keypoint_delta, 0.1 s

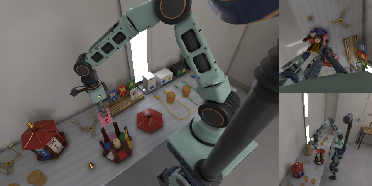R -221 589 461, 0 100 0, -54 0 84, 2. Base. Camera 873, -5 71 70, 100 7 0

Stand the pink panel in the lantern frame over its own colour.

R500516500498500504502500496 B500500500
